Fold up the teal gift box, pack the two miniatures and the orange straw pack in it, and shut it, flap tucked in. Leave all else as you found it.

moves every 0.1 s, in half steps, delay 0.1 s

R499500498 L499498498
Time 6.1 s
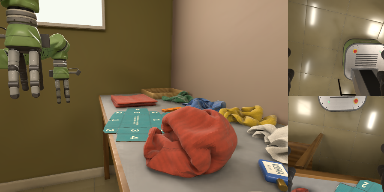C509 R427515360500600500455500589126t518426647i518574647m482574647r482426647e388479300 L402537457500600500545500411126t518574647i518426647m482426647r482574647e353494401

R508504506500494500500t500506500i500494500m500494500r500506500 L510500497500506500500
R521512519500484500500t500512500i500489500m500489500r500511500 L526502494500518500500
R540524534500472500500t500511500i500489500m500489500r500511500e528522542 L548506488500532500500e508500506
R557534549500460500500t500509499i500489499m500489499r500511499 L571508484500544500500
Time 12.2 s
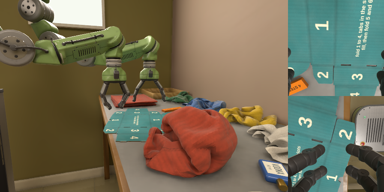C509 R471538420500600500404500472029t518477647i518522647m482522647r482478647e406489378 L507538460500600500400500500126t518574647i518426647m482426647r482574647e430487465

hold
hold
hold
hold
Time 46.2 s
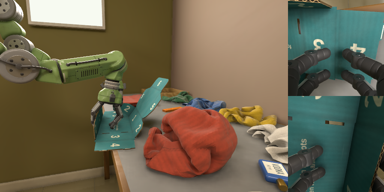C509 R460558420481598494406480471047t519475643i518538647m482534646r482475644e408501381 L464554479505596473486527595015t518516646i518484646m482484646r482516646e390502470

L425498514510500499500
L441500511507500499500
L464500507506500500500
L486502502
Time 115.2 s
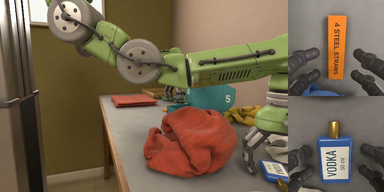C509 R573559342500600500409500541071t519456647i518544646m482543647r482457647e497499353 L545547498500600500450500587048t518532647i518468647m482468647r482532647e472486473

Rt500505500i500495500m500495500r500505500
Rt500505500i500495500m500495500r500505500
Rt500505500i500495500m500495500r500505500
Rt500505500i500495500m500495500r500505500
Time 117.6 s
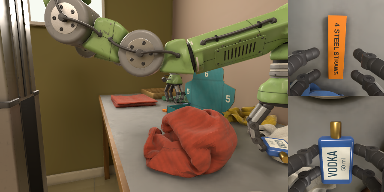C509 R573544342500600500409500541044t519470646i518531646m482531646r482470646e498495353 L545547498500600500450500587048t518532647i518468647m482468647r482532647e472486473

R497464500
R497446505500502500500
R495438515
R490450535500506500500
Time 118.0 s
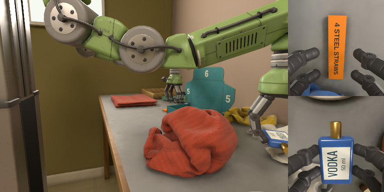C509 R573538342500600500409500542044t519470646i518531646m482531646r482470646e498492353 L545547497500600500450500587048t518532647i518468647m482468647r482532647e472486473

R485472560500514500500
R482490584501518502500
R478498600501520502500
R477502609500522500500
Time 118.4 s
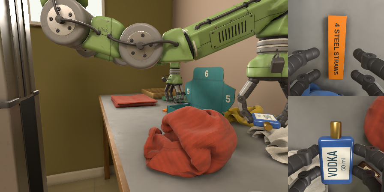C509 R571531354500600500413500549044t519470646i518531646m482531646r482470646e497491358 L545547497500600500450500587048t518532647i518468647m482468647r482532647e472486473

R477504612500524500500e488510544
R476504610501524502500e489504543
R477502609503524500500e494502542
R477504609502522499500e495504541
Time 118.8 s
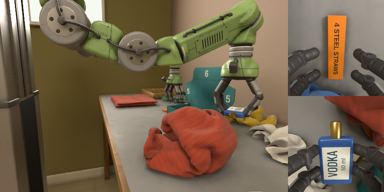C509 R567532377500600499423500563044t519470646i518531646m482531646r482470646e493493367 L545547498500600500450500587048t518532647i518468647m482468647r482532647e472486473

R477504609500522500500e497504542
R477502609501524502500
R477502609503524500500
R477502609502524499500
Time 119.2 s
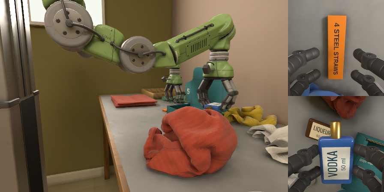C509 R562533401500600499435501576044t519470646i518531646m482531646r482470646e492494376 L545547498500600500450500587048t518532647i518468647m482468647r482532647e472486473

R476502607502522499500
R476502607503522500500
R477504609501524502500
R479504602500522500500
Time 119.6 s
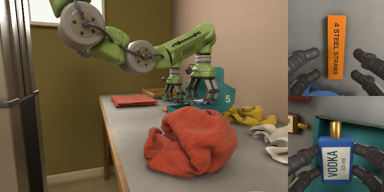C509 R557534424500600500448500586044t519470646i518531646m482531646r482470646e493494387 L545547498500600500450500587048t518532647i518468647m482468647r482532647e472486473

R480508588502520499500
R486522564502514499500
R494542536503508500500
R500564516503504500500
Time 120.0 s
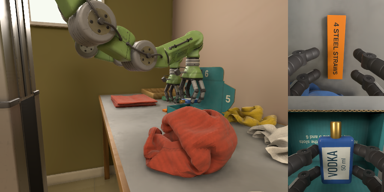C509 R554537444500600499461501592044t519470646i518531646m482531646r482470646e494492397 L545547498500600500450500587048t518532647i518468647m482468647r482532647e472486473

R505584503
R504582499
R502564496
R500538494t500507499i500490498m500489498r500510498
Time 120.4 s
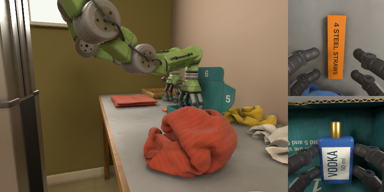C509 R554553447499600499463500593044t519470646i518531646m482531646r482470646e494495398 L545547498500600500450500587048t518532647i518468647m482468647r482532647e472486473

Rt500501500i500499500m500499500r500501500
R499502496t500499500i500501500m500501500r500499500
Rt500499500i500502500m500502500r500499500
Rt500498500i500502500m500502500r500498500
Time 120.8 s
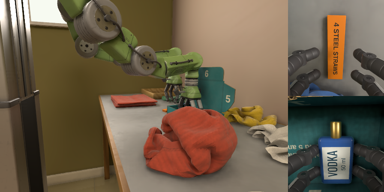C509 R554558446500600500463500593047t519469647i518533646m482532647r482468647e494496398 L545547498500600500450500587048t518532647i518468647m482468647r482532647e472486473

Rt500497500i500502500m500502500r500498500
Rt500495500i500504500m500504500r500496500
Ri500503500
Rr500497500
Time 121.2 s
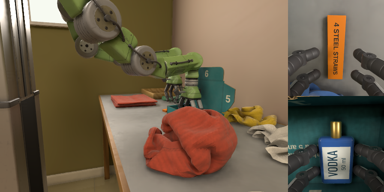C509 R554558446500600500463500593055t519465647i518536646m482535647r482465647e494496398 L545547498500600500450500587048t518532647i518468647m482468647r482532647e472486473

Rm500501500
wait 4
R499498496
hold
hold
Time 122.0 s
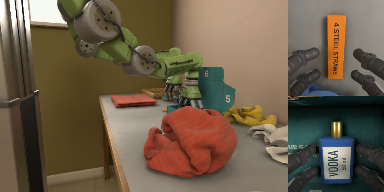C509 R555558446500600500463500593057t519463647i518537646m482537647r482464647e494496398 L545547498500600500450500587048t518532647i518468647m482468647r482532647e472486473

hold
R497476497
R495450497
R493424495
R491412492500502500500
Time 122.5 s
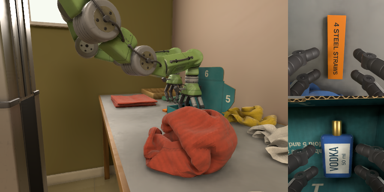C509 R554553446500600500463500593057t519463647i518537646m482537647r482464647e494496397 L545547498500600500450500587048t518532647i518468647m482468647r482532647e472486473

R496424483500510500500
R500448469500522500500t500499500m500501500r500499500
R507472449498536501500
R509488437498548501500i500501500
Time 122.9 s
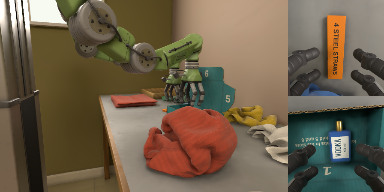C509 R554538442501600501471500596057t519463647i518537646m482537647r482463647e494494396 L545547498500600499450500587048t518532647i518468647m482468647r482532647e472486473

R513494429500554500500r500499500
R513496429500554500500t500499500m500501500r500499500
R513496429498556501500i500501500
R512498427498556501500i500501500m500501500r500499500
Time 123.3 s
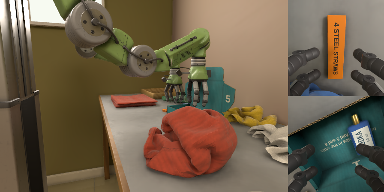C509 R557537429501600501508499600059t519462647i518537646m482537647r482463646e493497389 L545547498500600499450500587048t518532647i518468647m482468647r482532647e472486473

R512496427500554500500m500501500r500499500
R512496427500554500500t500499500i500502500m500501500
R513496429500556500500i500501500m500501500r500499500e502498472
R513496429500556500500t500499500i500502500m500501500r500498500
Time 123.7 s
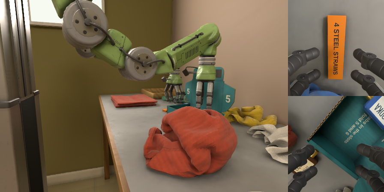C509 R560536413500600501547499588060t519462647i518538646m482538647r482462646e493499382 L545547498500600500450500587048t518532647i518468647m482468647r482532647e472486473

R511496430498554501500i500501500m500501500
R510498428498554501500t500499500m500501500
R513496431500554500500m500501500
R511502436500550500500m500501500
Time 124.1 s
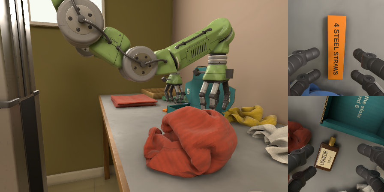C509 R563536398500600500578500562062t519461647i518539646m482539647r482460646e494499375 L545547498500600500450500586048t518532647i518468647m482468647r482532647e472486473

R508520451499538498500
R504536468499524498500
R500546484500512500500
R499546496
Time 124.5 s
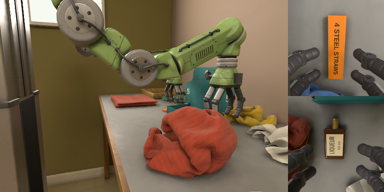C509 R565540388500600500593500537063t519460647i518539646m482540647r482460646e493503371 L545547498500600500450500587048t518532647i518468647m482468647r482532647e472486473

R497530500
R497510500
hold
hold
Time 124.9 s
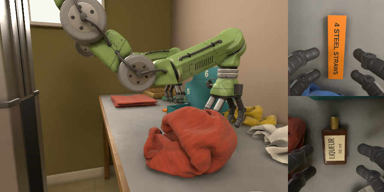C509 R565547387500600500594500535063t519460647i518539646m482540647r482460646e492505370 L545547498500600500450500587048t518532647i518468647m482468647r482532647e472486473

hold
hold
R498518501 L496512498
R498536504498502501500 L494528500502500499500
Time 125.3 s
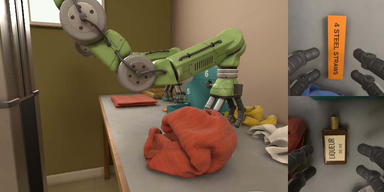C509 R565547387500600500594500535063t519460647i518539646m482540647r482460646e492505370 L545547498500600500450500587048t518532647i518468647m482468647r482532647e472486473

R495540504 L494542500
R493532501499502498500 L496548498
R493532498 L496540498
R496530498 L497528500
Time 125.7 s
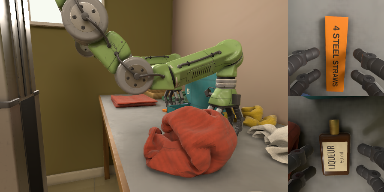C509 R565555388500600499594500534063t519460647i518539646m482540647r482460646e491507371 L544557498500600500450500587048t518532647i518468647m482468647r482532647e471489473

R496518498 L497514500
hold
hold
Rt500503500i500497500m500497500r500503500 Lt500497500i500503500m500503500r500497500
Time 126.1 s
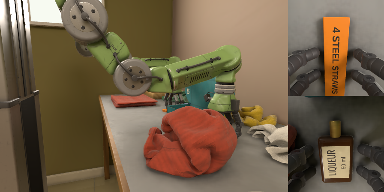C509 R564559388500600499594500534063t519460647i518539646m482540647r482460646e490508370 L544559498500600500450500587048t518532647i518468647m482468647r482532647e471490473

Rt500505500i500495500m500495500r500505500 Lt500494500i500505500m500505500r500495500
Rt500505500
Rt500505500i500495500m500495500r500505500 Lt500494500i500505500m500505500r500495500
Rt500505500i500495500m500495500r500505500 Lt500494500i500505500m500505500r500495500
Rt500505500i500495500m500495500r500505500 Lt500494500i500505500m500505500r500495500
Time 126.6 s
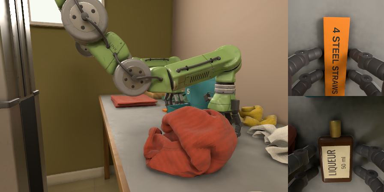C509 R564559388500600499594500534053t519465647i518535646m482535647r482465646e490508370 L544559497500600500450500587038t518526647i518472647m482473647r482527647e471490473

Rt500505500i500495500m500495500r500505500 Lt500494500i500505500m500505500r500495500
Rt500500499i500500501m500499500r500505500 Lt500499500i500505500m500505500r500495500
Rt500503499i500495499m500495499r500504499 Lt500498499i500501500m500501500r500499500
Rt500507498i500490498m500490498r500508498 Lt500495498i500506498m500506498r500494498
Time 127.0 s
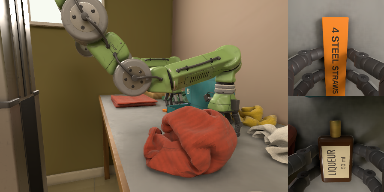C509 R564559388500600499594500534048t519469647i518532647m482532647r482468647e490508370 L544559498500600500450500587030t518522647i518475647m482476647r482523647e471490473

Rt500507499 L498498501t500492497i500509497m500509497r500491497
R498484501i500491498 L498486501
R500466500 L499468498
R500448500 L499448498
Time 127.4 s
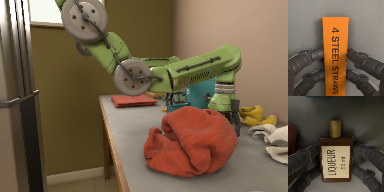C509 R564558388500600499594500534046t519469646i518531647m482531647r482469646e490508370 L544558498500600500450500587028t518521646i518476646m482477646r482522646e471490473

R500438500 L496436498
R501442502 L497442500
R501458502 L499458498
R500478500 L499478498
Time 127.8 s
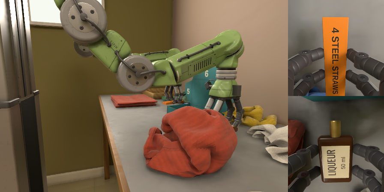C509 R565547388501600500594500534046t519469646i518531646m482531647r482469646e492505371 L544547498501600501450500586028t518521646i518476646m482477646r482522646e470486472

R502490499
hold
hold
R497476500 L497482500
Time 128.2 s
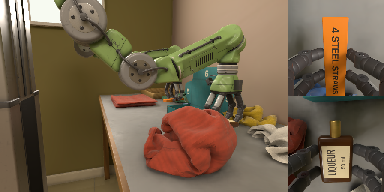C509 R565544388500600499594500534046t519469646i518531646m482531647r482469646e493504371 L545544497500600500450500586028t518521646i518476646m482477646r482522646e471485472

R497456503500498500500 L494466500
R495454512500486500500 L492458497500506500500
R493468522500474500500 L486462496500512500500
R493480535500460500500 L481472493500522500500
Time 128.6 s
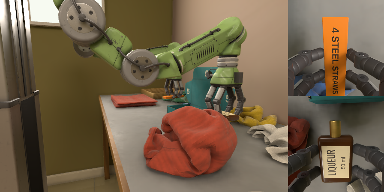C509 R565538389500600499593500538046t519469646i518531646m482531647r482469646e494501372 L544539497500600500451500587028t518521646i518476646m482477646r482522646e470483472

R492490546501450502500 L472486492500532500500
R490498550501446502500 L467494489500540500500
R490498550500446500500 L464498489501542502500
R492498549500444500500 L466498487500544503500
